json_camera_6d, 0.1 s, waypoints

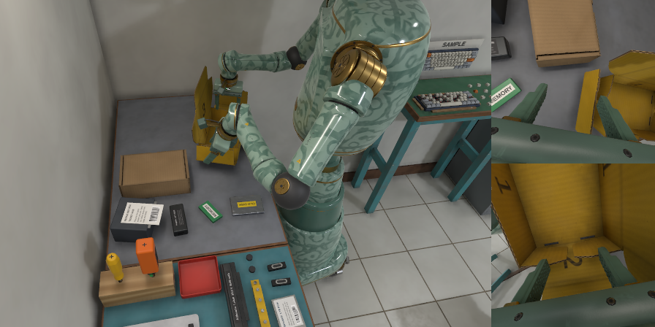R -75 -232 1474, -8 69 72, -99 -12 0, 73. L -117 -43 1187, -47 44 76, 17 -80 57, 75. Base. Camera 990, 6 -69 -72
{"right": {"position": [-0.075, -0.232, 1.474], "rotation": [-0.086, 0.712, -0.697, -0.993, -0.116, 0.004], "gripper": 0.073}, "left": {"position": [-0.117, -0.043, 1.187], "rotation": [-0.863, -0.401, -0.306, 0.172, -0.805, 0.568], "gripper": 0.075}, "base": [0.000, 0.000, 0.000]}

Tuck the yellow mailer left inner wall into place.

{"right": {"position": [-0.074, -0.225, 1.482], "rotation": [-0.086, 0.713, -0.696, -0.994, -0.109, 0.011], "gripper": 0.074}, "left": {"position": [-0.131, -0.001, 1.210], "rotation": [-0.864, -0.394, -0.315, 0.162, -0.808, 0.567], "gripper": 0.075}, "base": [0.000, 0.000, 0.000]}
